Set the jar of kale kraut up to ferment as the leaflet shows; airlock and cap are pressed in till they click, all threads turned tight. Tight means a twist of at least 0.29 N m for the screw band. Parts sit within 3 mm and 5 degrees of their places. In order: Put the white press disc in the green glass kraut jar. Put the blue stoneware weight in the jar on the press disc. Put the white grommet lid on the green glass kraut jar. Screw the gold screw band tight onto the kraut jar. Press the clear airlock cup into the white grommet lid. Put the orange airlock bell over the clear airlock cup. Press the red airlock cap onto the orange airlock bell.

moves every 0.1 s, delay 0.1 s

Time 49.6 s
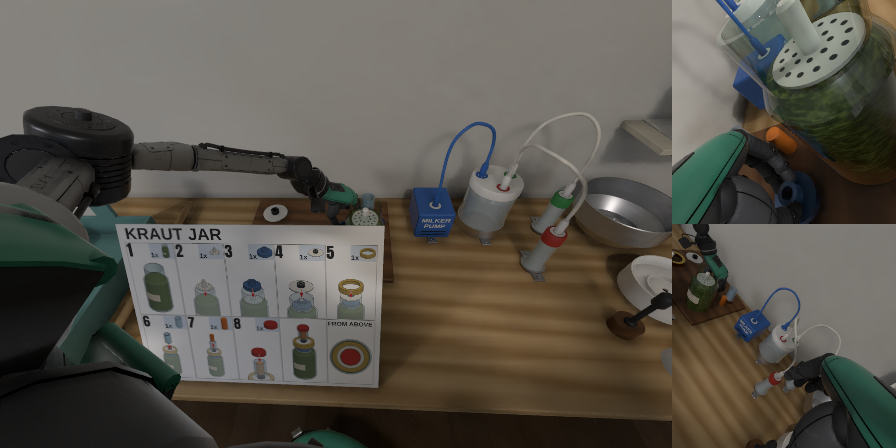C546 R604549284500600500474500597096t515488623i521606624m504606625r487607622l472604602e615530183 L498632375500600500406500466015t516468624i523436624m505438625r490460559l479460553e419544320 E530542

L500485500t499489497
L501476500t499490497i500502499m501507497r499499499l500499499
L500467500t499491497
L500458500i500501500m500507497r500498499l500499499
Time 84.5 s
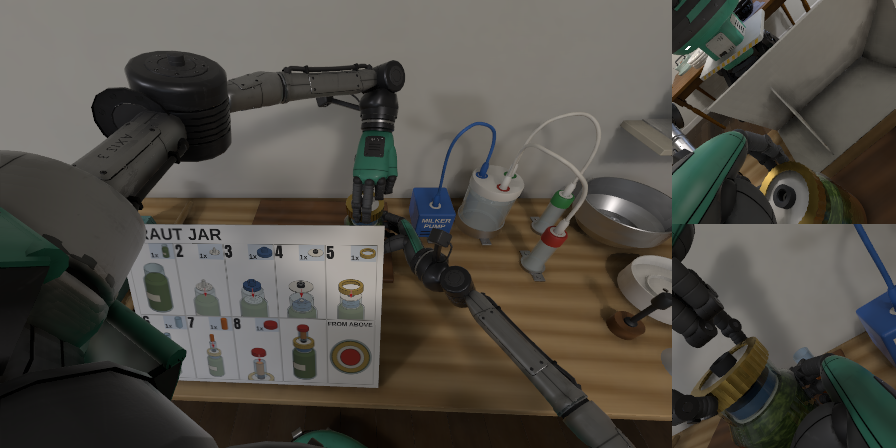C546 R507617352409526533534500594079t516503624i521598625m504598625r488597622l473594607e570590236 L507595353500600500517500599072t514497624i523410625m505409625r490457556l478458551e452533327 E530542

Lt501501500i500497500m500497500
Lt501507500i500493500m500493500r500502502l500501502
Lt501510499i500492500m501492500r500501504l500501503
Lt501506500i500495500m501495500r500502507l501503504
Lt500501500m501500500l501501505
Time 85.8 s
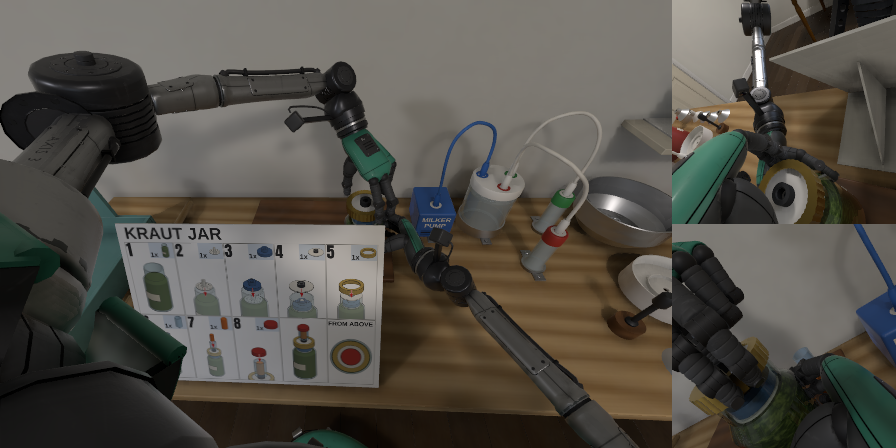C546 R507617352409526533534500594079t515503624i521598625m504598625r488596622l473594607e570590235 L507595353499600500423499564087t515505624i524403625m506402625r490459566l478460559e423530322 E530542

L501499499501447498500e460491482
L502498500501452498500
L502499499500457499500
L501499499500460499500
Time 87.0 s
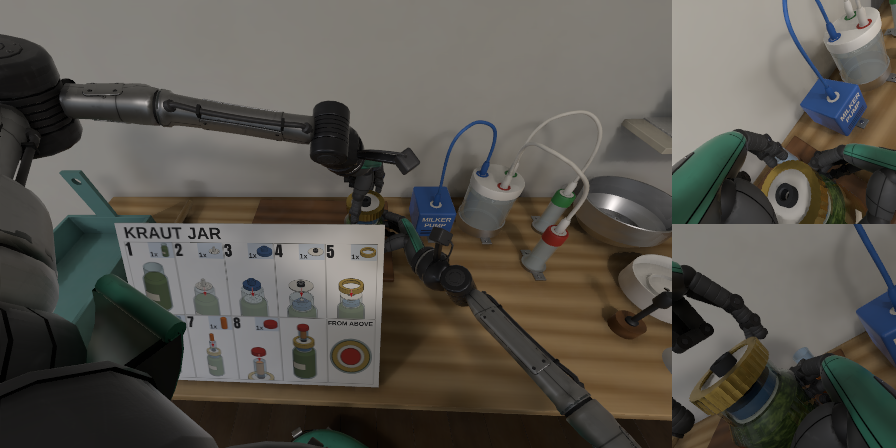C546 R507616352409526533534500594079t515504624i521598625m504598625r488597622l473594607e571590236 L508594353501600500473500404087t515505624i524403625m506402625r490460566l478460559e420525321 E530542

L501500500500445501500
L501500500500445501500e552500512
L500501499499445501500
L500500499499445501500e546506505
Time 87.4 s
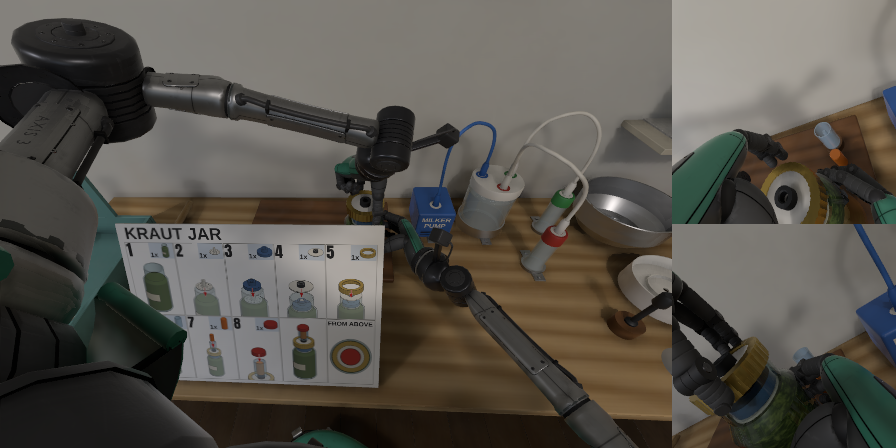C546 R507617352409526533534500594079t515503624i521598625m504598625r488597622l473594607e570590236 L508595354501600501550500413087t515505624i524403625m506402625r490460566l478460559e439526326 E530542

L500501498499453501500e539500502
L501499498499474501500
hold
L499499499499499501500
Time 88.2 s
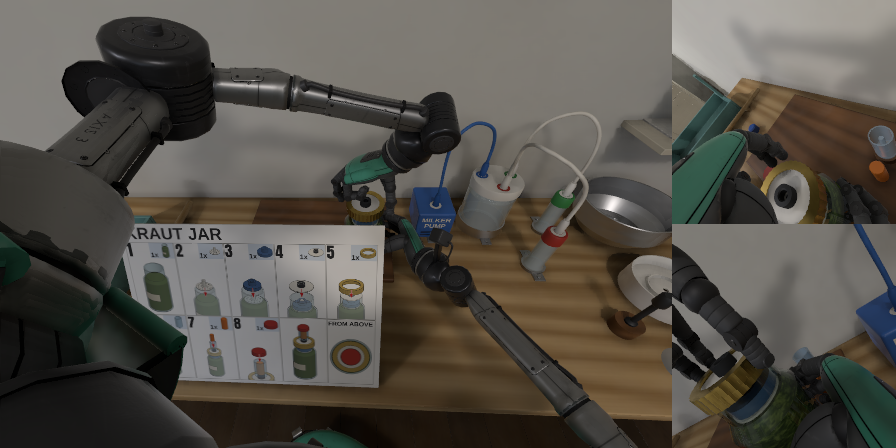C546 R507617352409526533534500594079t515503624i521598625m504598625r488597622l473594607e571590236 L508595353500600500587500450087t515505624i524403625m506402625r490460566l478460559e449526326 E530542

Lt500494500i500505500m500505500
Lt500494500i500505500m500505500
Lt500494500i500505500m500505500
Lt500494500i500505500m500505500
Li499502500m500502500
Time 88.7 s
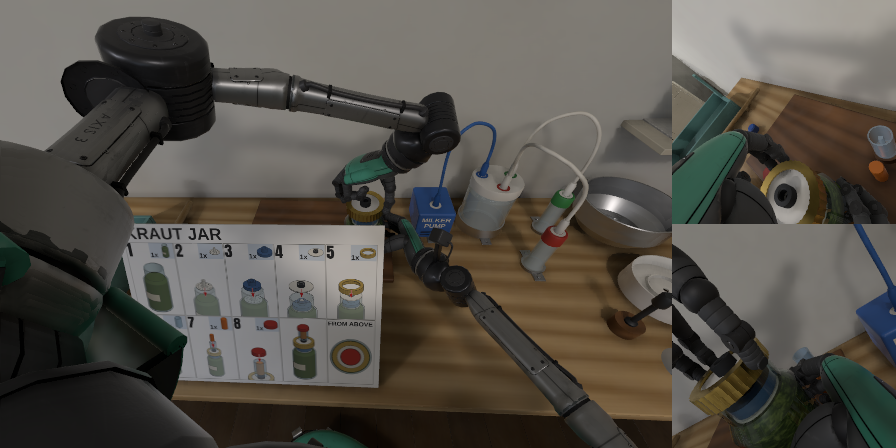C546 R507617352409526533534500594079t515504624i521598625m504598625r488597622l473594607e571590236 L508595353500600500587500450070t515496624i524410625m506410625r490460566l478460559e449526326 E530542

Lt501481500i499509501m500508500r500500498l501500498
Lt502468497i499515500m500515498r500500497
Lt502463494i499518499m500518497l501500497
L500500500500507500500t502463494i499519499r500500497
L500500500500526500500m499518497r500500497l500500498
L500500500500542500500r500500497l500500498e473490498
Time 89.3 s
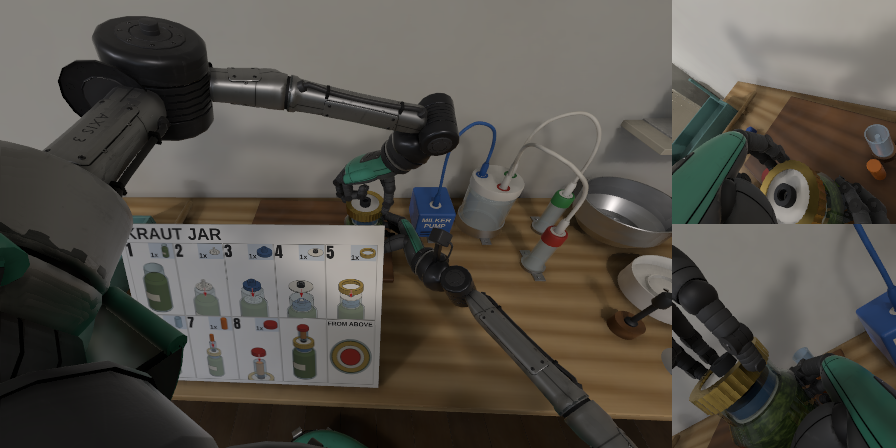C546 R507617352409526533534500594079t515504624i521598625m504598625r488597622l473594607e570590236 L508595353500600500578500437068t515494624i524411625m506410625r490460562l479460556e446525326 E530542

L500500500500548500500r500500497l500500498
L500500500500549500500
L499500500500550500500r500499497l500499498e457496491
L499500500500550500500
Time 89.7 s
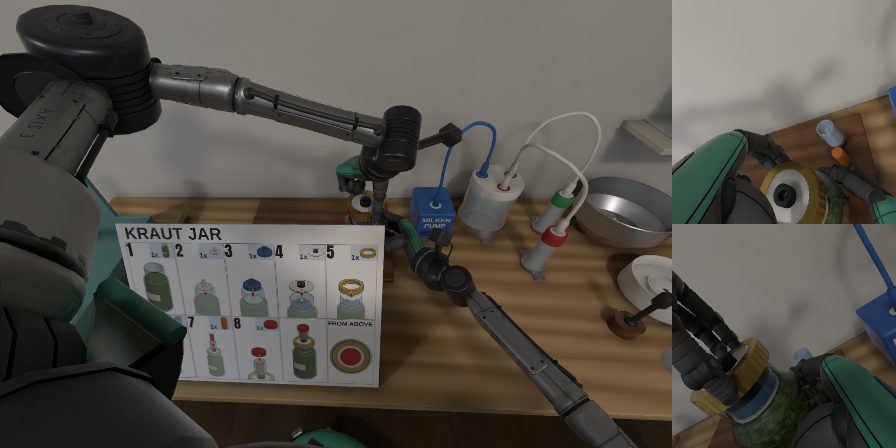C546 R507617352409526533534500594079t515504624i521598625m504598625r488597622l473594607e571590236 L508595353500600500518500402068t515494625i524411625m506411625r490460559l479460554e430522324 E530542

L499501500500549500500
L499501500500549500500r500499499l500499498e459505484
L499501500500550500500
L499501500500548500500
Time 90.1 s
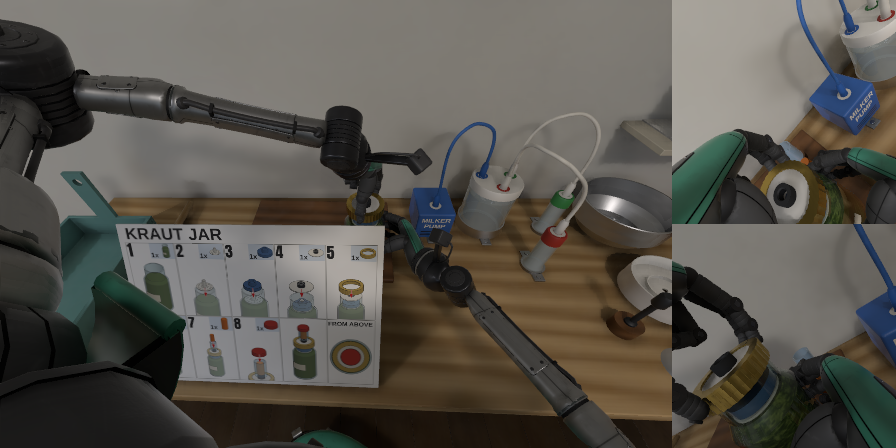C546 R508617352409526533534500594079t515504624i521598625m504598625r488597622l473594607e570590236 L508595353499600500457499410068t515494625i524411625m506411625r490459557l478459552e417523320 E530542

L498501500500543499500t501463494r499499499
L498501501499540499500
L499501501499538500500
L499501501500537500500
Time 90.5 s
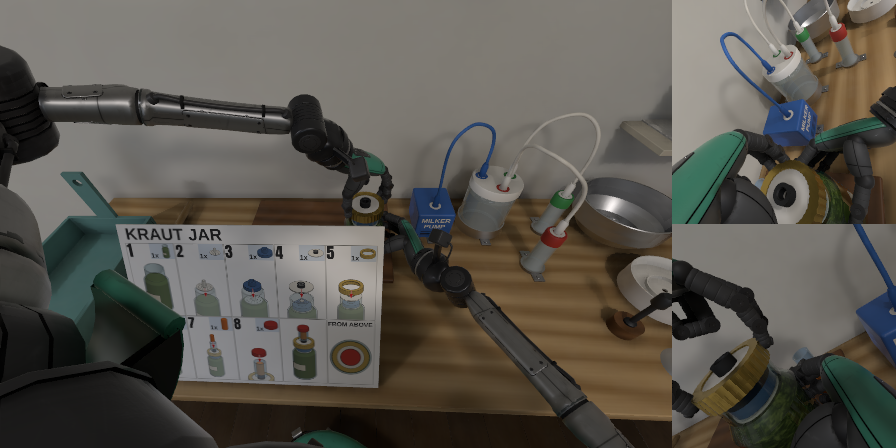C546 R507617352409526533534500594079t515504624i521598625m504598625r488597622l473594607e570590236 L508595352499600500409499458068t515494625i524411625m506410625r490458556l478458551e409526315 E530542

L499501501500537500500e505513504
L498502501499540500500
L498502501498545500500
L499502501498548501500
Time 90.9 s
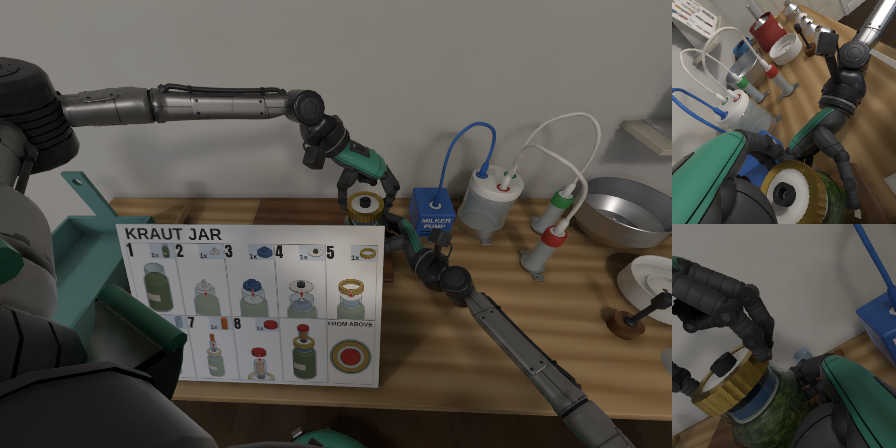C546 R507617352409526533534500594079t515504624i521598625m504598625r488597622l473594607e570590236 L507595353500600501401500515068t516494625i524411625m506410625r490458556l478458551e413531318 E530542

L499502500499548501500
L500501500499538500500
Ri499478502m499486501r501494500 L500501500499525500500
L500501500499518501500t500464494i498519499m501518498r500499499
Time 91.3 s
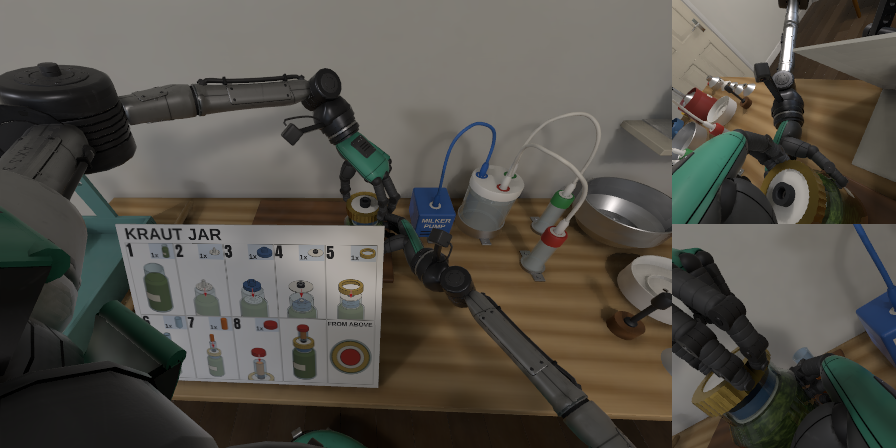C546 R507617352409526533534500594079t515504624i521598625m504598625r488597622l473594607e570590236 L507595353501600501423500564068t515494625i524411625m506410625r490458556l478458551e424534323 E530542

L500501500499517501500
L500501500500517501500
L500501500500517501500
L500501500500517501500e518498504
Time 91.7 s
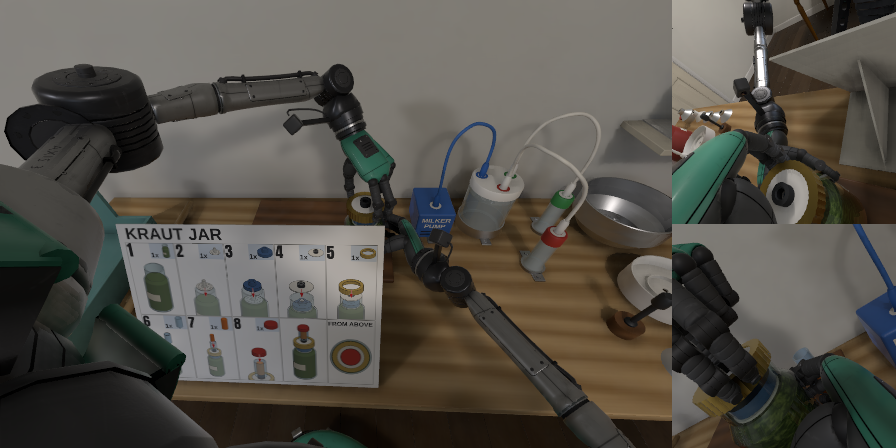C546 R507617352410526533535499594080t515504624i521598625m503598626r488597621l473594607e570590236 L507595353500600500441500581068t514494624i524411625m507410625r490457556l478458551e431535325 E530542

L500501500500517501500
L500501500500517501500
L500501499500516501500
L500501499500511500500
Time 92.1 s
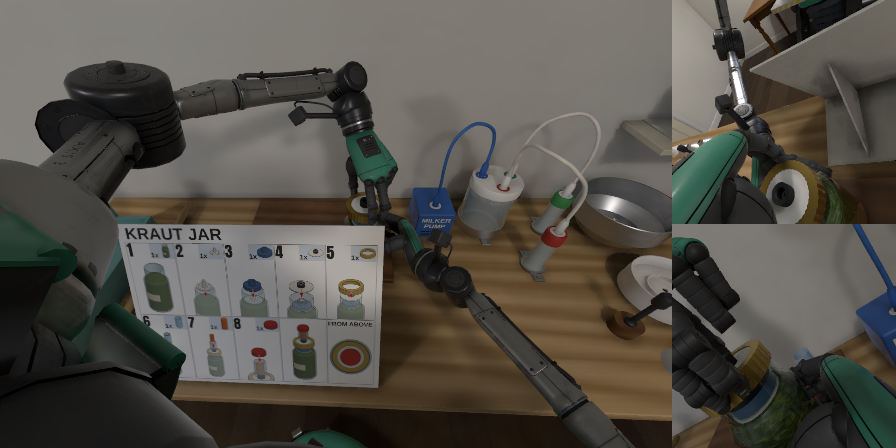C546 R507617352410526534535499594080t515504624i521598625m503598626r488597621l473594607e570590236 L507595353500600500462500592068t516494625i523411625m506410625r490457556l478458551e438535326 E530542

R500500500500500500500 L500500500500498500500
hold
hold
hold
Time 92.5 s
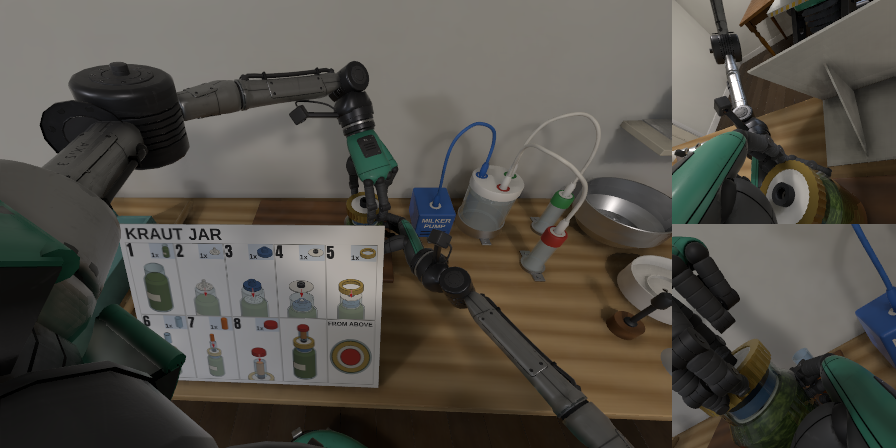C546 R507617352410526534535499594080t515504624i521598625m503598626r488596621l473594607e570590236 L507595353501600500460500592068t515494625i524411625m506410625r490457556l478458551e437535326 E530542

hold
L500500500500505501500
L500500500500509501500
L500500500500510501500
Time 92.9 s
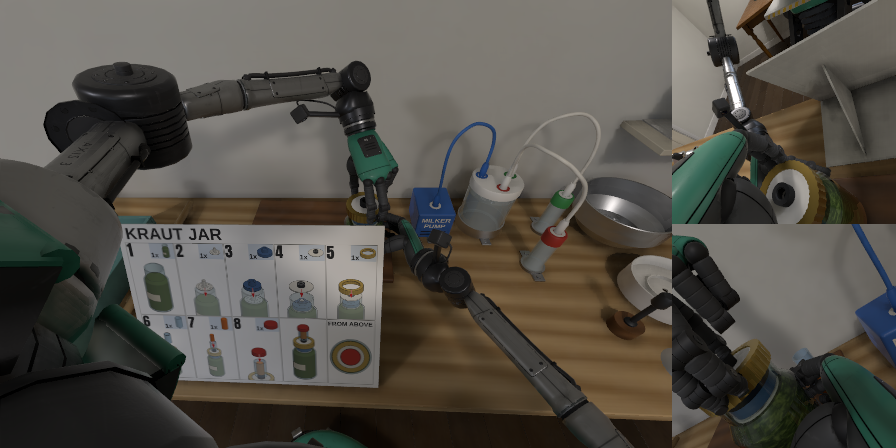C546 R507617352410526534535499594079t515504624i521598625m503598626r488596621l473594607e570590235 L507595353500600500465500594068t517494625i523411625m506411625r490457556l478458551e439535327 E530542

Rm501487500r500493501 L500500500500510500500
L499500500500508500500t496463493
L499500500500506500500
R500500500500500500500 L500500500500500500500t493463493m502517497
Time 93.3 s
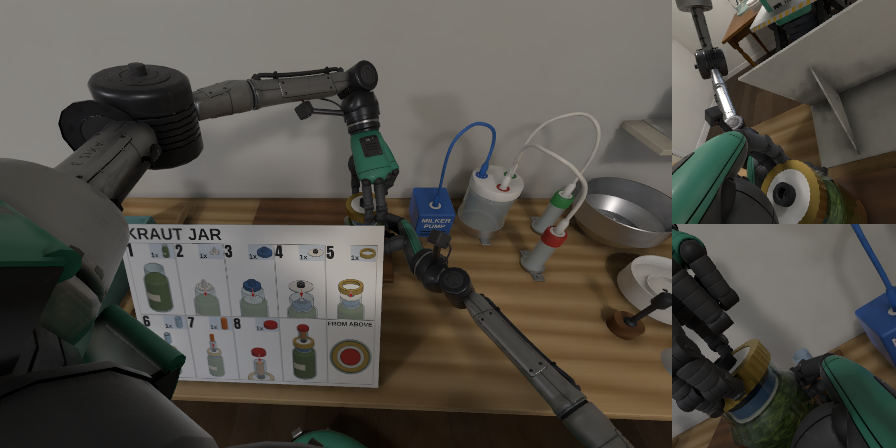C546 R507617352410526535536499593079t516503624i521598625m504598626r487596621l473594607e570590236 L507595353500600500474500597067t519494625i523411625m505411626r490457556l478458551e442535327 E530542

hold
Lt492464493
Rt500543493
hold
Rt499537495i500481502m500489500r501495500 Lt496469496i499516500m501515498
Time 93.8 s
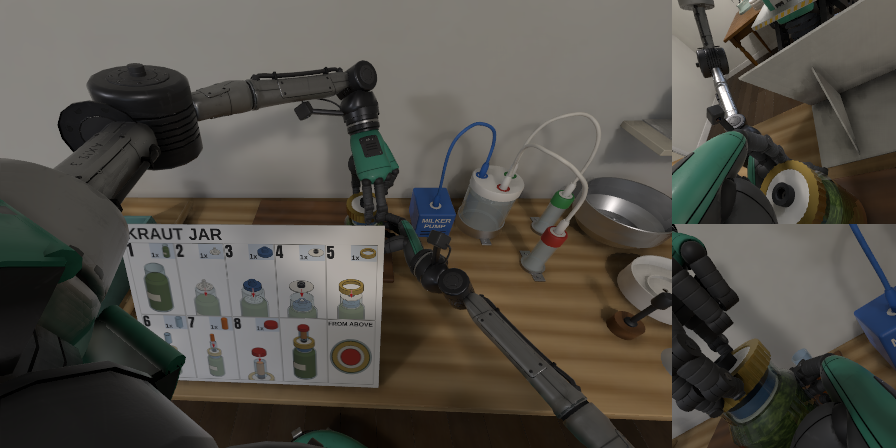C546 R508617352410526536536499593080t516503624i521598625m504598626r488596621l473594607e571590235 L507595353500600500471500596068t517494625i524411626m505411625r490457556l478458551e441535327 E530542

Rt499516500i500492501m500495500r500498500 Lt497487499i500507500m501506499
Rt500500499i500501500m500501500r500501500 Lt500501500i500499500m500499500
Rt500499500l500501499 Lt500501500i500499500m500499500
Rt500499500i500502500m500502500r500502500l500502499 Lt499501500i500498500m500498500
Rt500499500i500502500m500502500r500503500l500503499 Lt499501500i500498500m500498500
Rt500497499i500504499m500505500r500505500l500503499 Lt499504500i500496500m500496500r500500501
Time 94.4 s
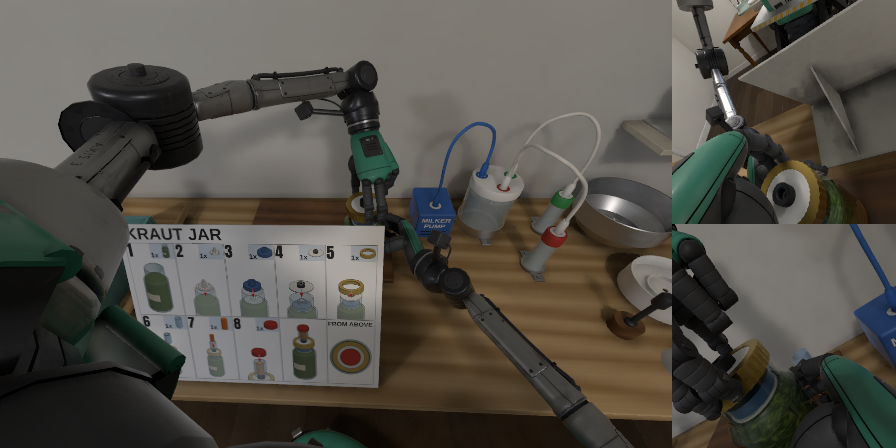C546 R507617352410526535536499593085t516500624i521600625m504600625r488598621l473595607e570590235 L507595353500600500472500596073t518497624i524409625m505409625r490457556l478458551e441535327 E530542

Rt499490499i500505499m500506500r500507500l500507497 Lt498511499i500491500m501491500r500501502l500501501
Rt499486498r500506500l500507496 Lt498511500i500489500m501489500r500502506l501502505
Rt499490499r500504500 Lt499507500i500494500m501493500r500501504l500501504
Rr500502500l499504498 Lt499502500m500498500l501501506
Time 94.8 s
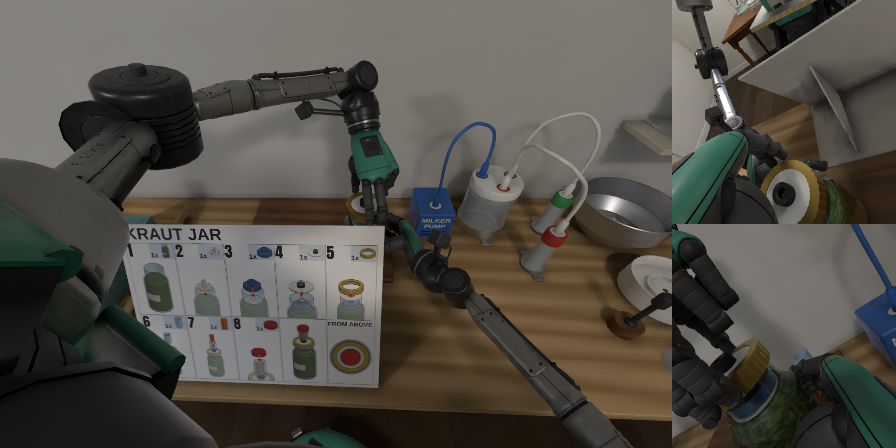C546 R507617352410526534535499593096t515489623i521606624m504606625r487605621l473601604e570590235 L507595353500600500473500596094t516508624i524398625m506398626r490459560l478460554e441535327 E530542

Lr500502503
Lt500499500i500501500m500501500r500502504l501501504
Rt500501501 Ll500500502
Lr500500502
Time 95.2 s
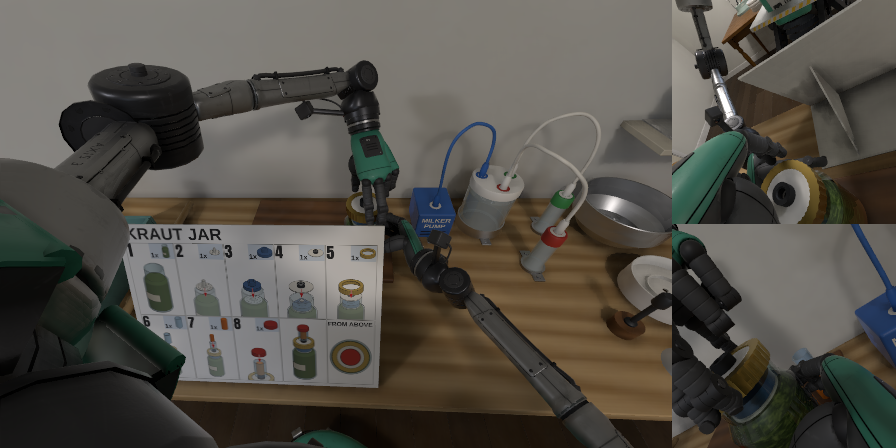C546 R507617352410526534535499594096t515487622i521606624m504606625r487607621l472604602e570590235 L507595353500600500473500596094t515508624i524399626m506398626r490461564l479461559e441535327 E530542

hold
Lr500499501
Lr500499501
hold
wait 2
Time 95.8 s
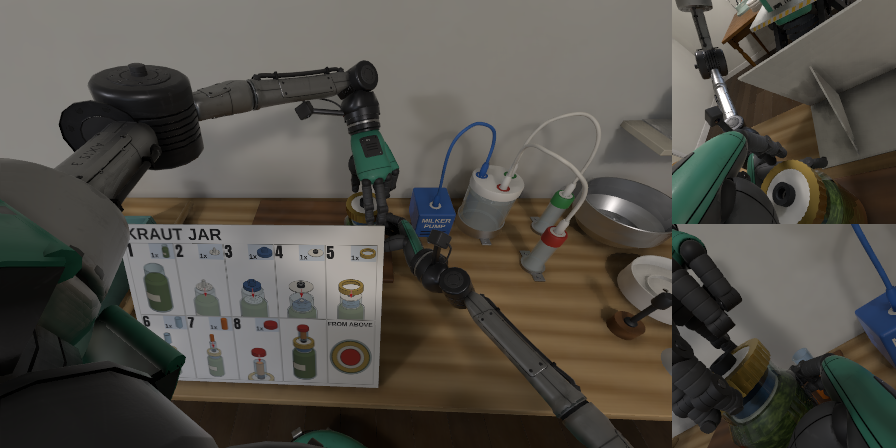C546 R507617352410526534535499593096t515488623i521606624m504606625r487607621l472604602e570590235 L507595353500600500473500596094t515508624i524399625m506398626r490460566l478461559e441535327 E530542

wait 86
R508497497 L500490500t500496500i500503500m500502500
R518494493 L500480500500499500500t500490500i500508500m500508500
R528491489 L500470500500496500500t500487500i500512500m500511500
R534488486500500499500 L501467502500491500500t500488500i500511500m500511500
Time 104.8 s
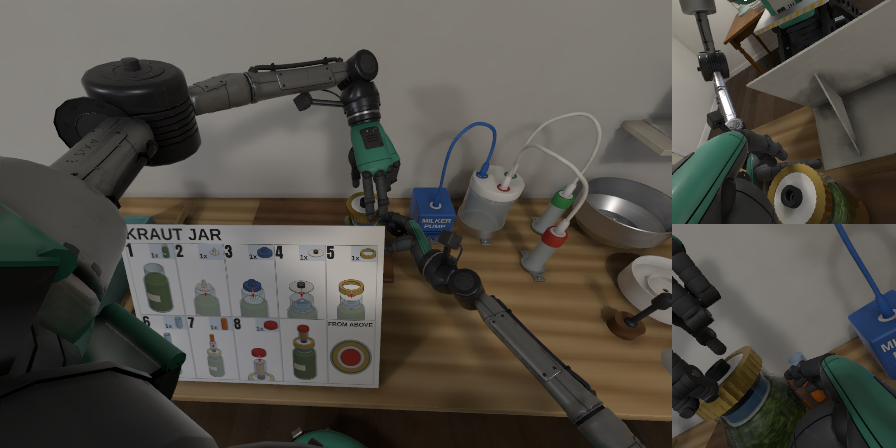C546 R514615350410526535536499593096t515488623i521606624m504606625r487607621l472604602e576590232 L507588353500600500470500596077t516499624i524407626m506405626r490460566l478461559e440533326 E530542

R538483484499499496500 L504471516500481500500t499488500i500511500m500512500e497488499
R536479482498499492500e552462492 L506482529500474500500t499493500i500504500m500511500e503492500
R526481486497499489500e546458498 L505494529500477500500t500495500i500504500m500505500e506497501
R514485490496498489500e525476497 L504503521500484500500t501500500i500501500
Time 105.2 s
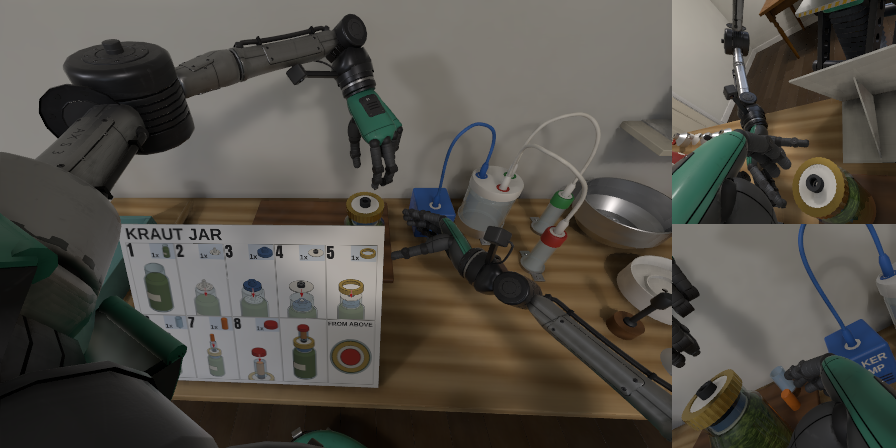C546 R528608343413536533535498594096t515488623i521606624m504606625r487607621l472604602e594577228 L509580362500600500443500582056t515488624i524416626m506418626r490460566l478461559e440530327 E530542

R506487493496498489500 L503507517500488500500t501492499i500505499m500503499r500500499l501500499
R506487493497499488500 L502507516501488500500t500499500i500502500m500502500r500500501l501500500
R507487493497499488500 L503507515501488500500t500494500i500503500m500504500r500500499
R510481490495498483500 L505512522501483500500t499503500i500500501m501500500r500500501l500500501
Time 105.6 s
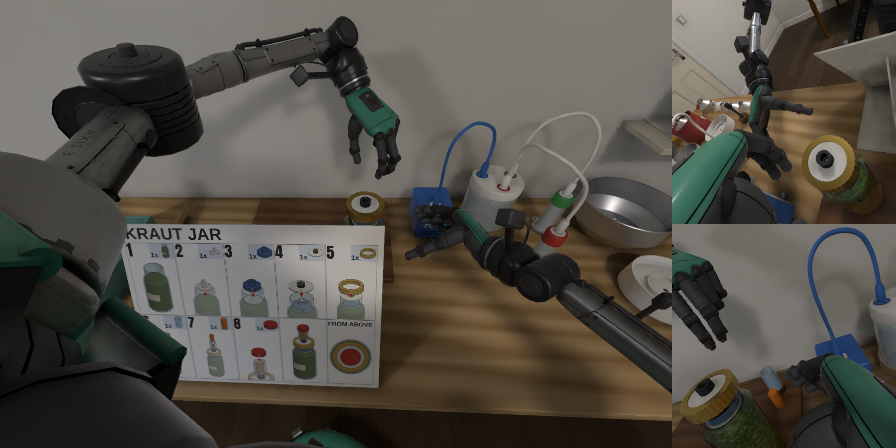C546 R532603340420552529533497595096t515488623i521606624m504606625r487607621l472604602e597575225 L511583369500600500429500571049t515484624i524419625m506420625r490460566l479461559e443531327 E530542

R511472487493497475500 L507520532501475500500
R511465484492497470500 L506527536501470500500m500499500
R509463483491496469500 L506532534501469500500i500500499
R507464482491496468500 L504537526501469499500e496512499
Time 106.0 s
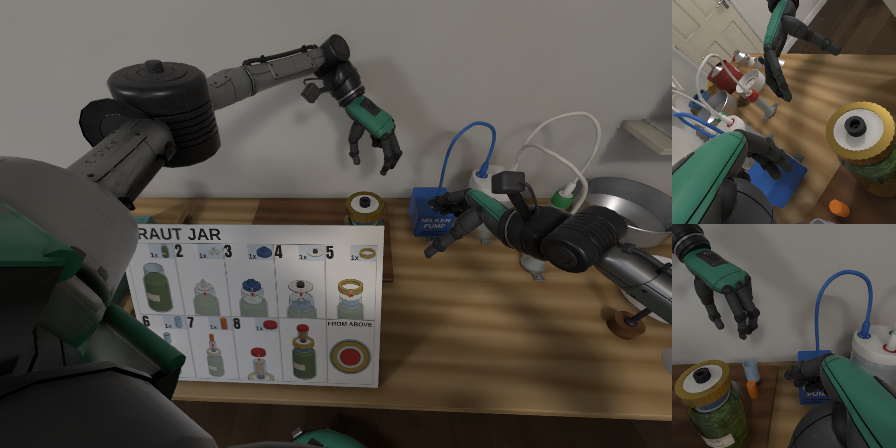C546 R537592333445581519527496596096t515488623i521606624m504606625r487607621l472604602e602564229 L513593383499600499407500538052t515487624i524420626m506420625r490460566l479461560e448537327 E530542

R505464482491496468500 L503540517501470499500
R504465483491496469500 L500538508501476500500
R503467484490496471500e494459528 L500533502501484500500
R504470485492497476500 L499526500501491500500
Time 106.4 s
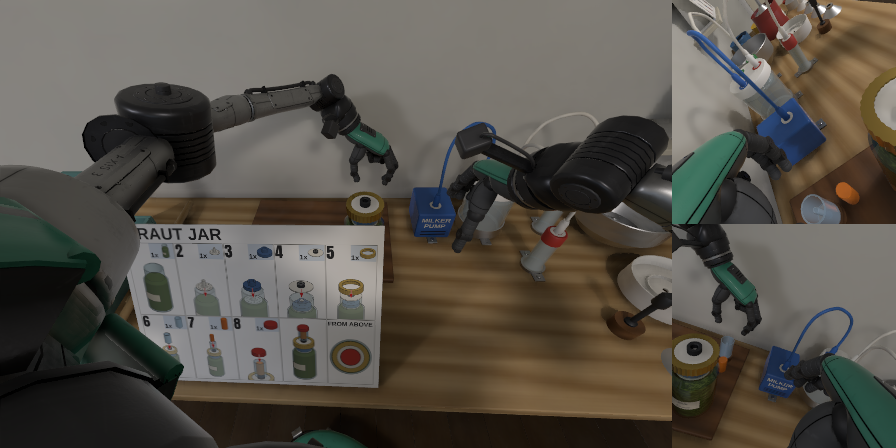C546 R541578326484599506521497598096t515488623i521606624m504606625r487607621l472604602e603549239 L514609387500600499400500504052t515487624i524420625m506420625r490460566l479461560e444542326 E530542

R504474486494498483500 L500518500
R504481488497498491500 L500511500
R503486491
R502492495
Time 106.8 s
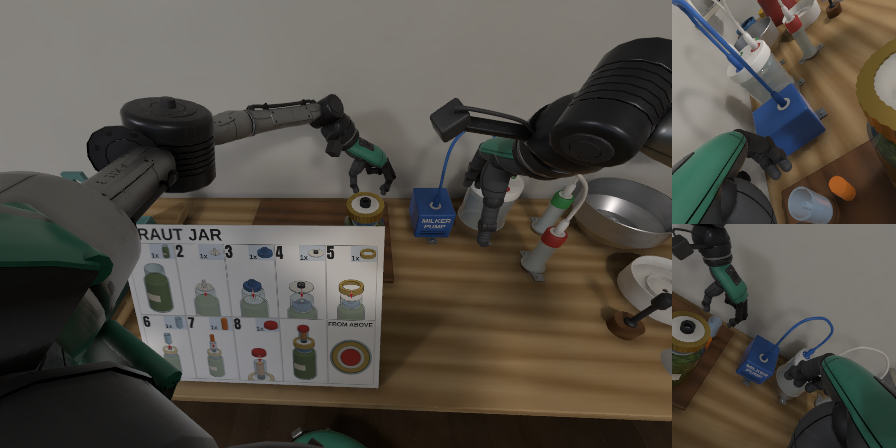C546 R544570321500600502519498598096t515488623i521606624m504606625r487607621l472604602e602541241 L514614388500600500400500501052t515487624i524420625m506420625r490460566l479461560e444544326 E530542

R501496498499500500500
hold
hold
hold
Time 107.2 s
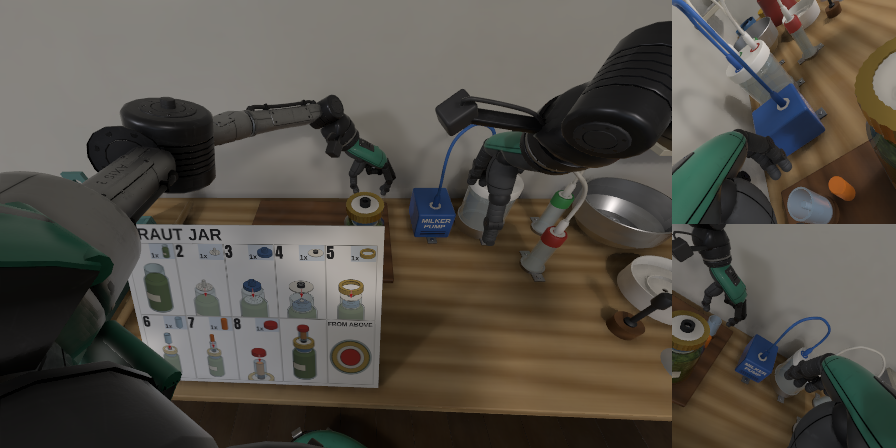C546 R544569321500600501519499598096t515488623i521606624m504606625r487607621l472604602e602541241 L514614388500600500400500501052t515487624i524420625m506420625r490460566l479461560e444544326 E530542

hold
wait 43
L499505500
L498512500
L498519500
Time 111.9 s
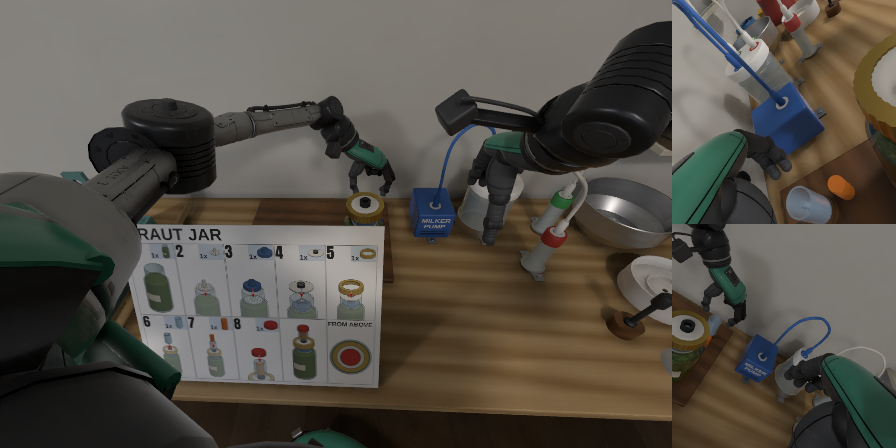C546 R544569321500600501519499598096t515488623i521606624m504606625r487607621l472604602e602541241 L514616388500600500400500501052t515487624i524420625m506420625r490460566l479461560e444545326 E530542

L499521500
L499518500
L500511500
L500505500501500500500
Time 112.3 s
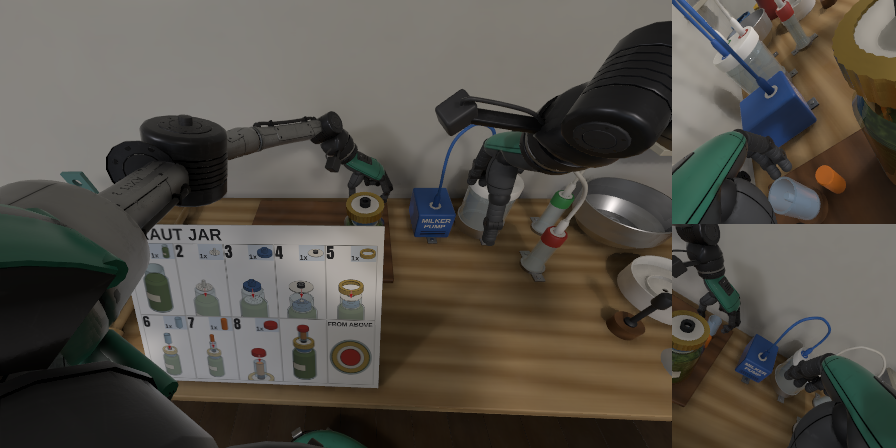C546 R544569321500600501519499598096t515488623i521606624m504606625r487607621l472604602e602541241 L514624388500600499400500501052t515487624i524420625m506420625r490460566l479461560e447550325 E530542

hold
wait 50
Lt500499500i500501500m500501500
Lt500495500i500505500m500505500
hold
